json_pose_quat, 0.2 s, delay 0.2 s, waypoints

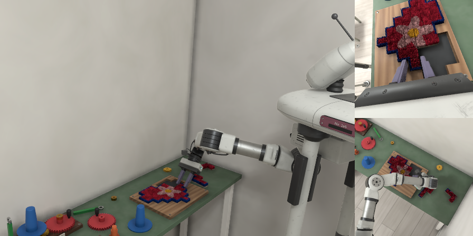R 716 249 32, -26 62 -74, 92 40 0, 35. Base. Camera -539 1036 814, 83 -48 -29, -49 -87 6
{"arm": {"position": [0.716, 0.249, 0.032], "rotation": [0.299, -0.512, -0.780, -0.198], "gripper": 0.035}, "base": [0.000, 0.000, 0.000]}

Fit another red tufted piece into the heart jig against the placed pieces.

{"arm": {"position": [0.720, 0.247, 0.062], "rotation": [0.299, -0.513, -0.780, -0.198]}}
